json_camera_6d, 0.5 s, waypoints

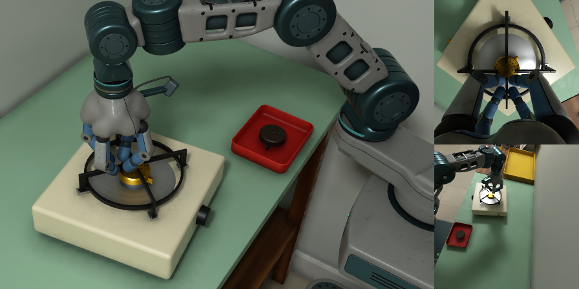R -171 28 1098, -6 73 68, -34 63 -70, 16, tips 0 -17 156, 18 0 157, 0 17 156, -17 0 157. Camera 912, 10 -73 -67
{"arm": {"position": [-0.171, 0.028, 1.098], "rotation": [0.937, 0.278, -0.210, -0.343, 0.627, -0.700], "gripper": 0.016, "thumb": [0.000, -0.017, 0.156], "index": [0.018, 0.000, 0.157], "middle": [0.000, 0.017, 0.156], "ring": [-0.017, 0.000, 0.157]}}

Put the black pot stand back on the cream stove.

{"arm": {"position": [-0.113, -0.026, 1.049], "rotation": [0.937, 0.285, -0.202, -0.341, 0.620, -0.706], "gripper": 0.086, "thumb": [0.000, -0.054, 0.158], "index": [0.057, 0.000, 0.158], "middle": [0.000, 0.057, 0.158], "ring": [-0.056, 0.000, 0.158]}}
